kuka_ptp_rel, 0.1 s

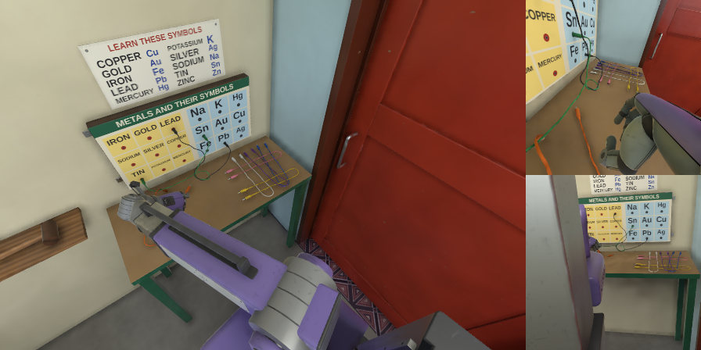R joints -13 78 73 -44 -81 140, 643 -11 85, 44 -12 -89, -31 -95 -2, 8, tips 17 28 104, 18 67 105, 6 36 86, -8 31 78, -18 32 70. Torso joints 656. Base. Camera 13 117 855, 48 -46 -74, -69 -72 0

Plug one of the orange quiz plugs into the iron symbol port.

PTP_REL {A1 -0.42, A2 1.09, A3 19.3, A4 0.97, A5 -3.27, A6 1.67}
